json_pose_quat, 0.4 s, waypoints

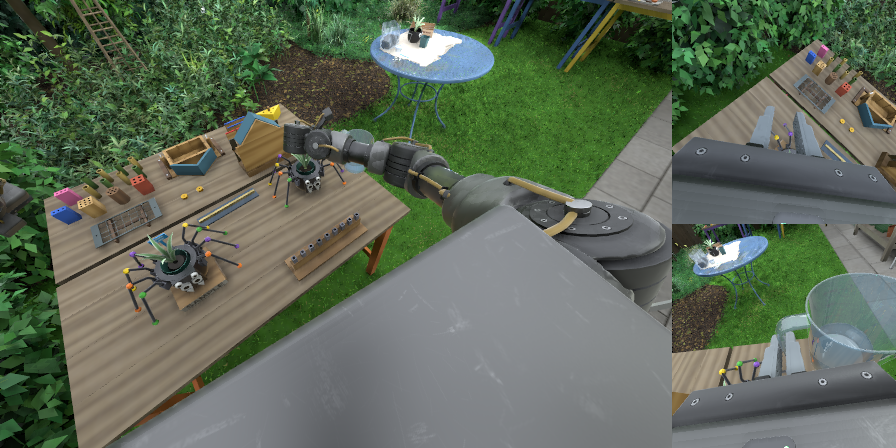R 674 -395 298, 22 -85 -47, -97 -25 0, 7. L 618 384 449, 53 49 -69, 68 -73 0, 28. Base. Camera 111 -39 797, 46 -27 -84, -51 -86 0
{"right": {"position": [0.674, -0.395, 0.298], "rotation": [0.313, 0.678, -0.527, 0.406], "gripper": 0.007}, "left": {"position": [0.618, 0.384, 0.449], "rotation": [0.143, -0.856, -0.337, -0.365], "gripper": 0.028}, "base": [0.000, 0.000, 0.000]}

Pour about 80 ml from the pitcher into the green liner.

{"right": {"position": [0.674, -0.392, 0.299], "rotation": [0.313, 0.680, -0.524, 0.408], "gripper": 0.005}, "left": {"position": [0.617, 0.386, 0.449], "rotation": [0.142, -0.856, -0.337, -0.365]}, "base": [0.045, 0.005, 0.212]}
